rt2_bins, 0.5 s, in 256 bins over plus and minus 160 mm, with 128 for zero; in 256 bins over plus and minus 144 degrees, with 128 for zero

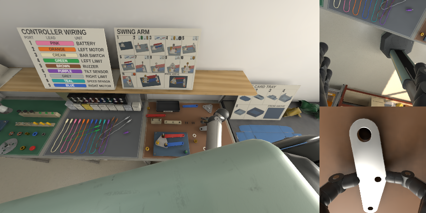R 361 -471 804, 1 -1 -100, 99 -15 1, 33, tips 0 -27 129, 23 93 137, 0 24 130, -23 93 137. L 361 428 1382, 0 0 -100, 0 -100 0, 126, tips 0 76 145, 23 -74 147, 0 -74 147, -23 -74 147. Base. Head -13 56. Camera 122 -15 1617, 54 -13 -83, -22 -97 0

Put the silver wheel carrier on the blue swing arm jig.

0 128 129 135 128 128 128 218 128 128 128 128 127 128 128 128 128 128 128 128 128 128 128 128 128 128 0 128 128 128 128 128 128 128 128 128 128 128 128 128 128 128 128 128
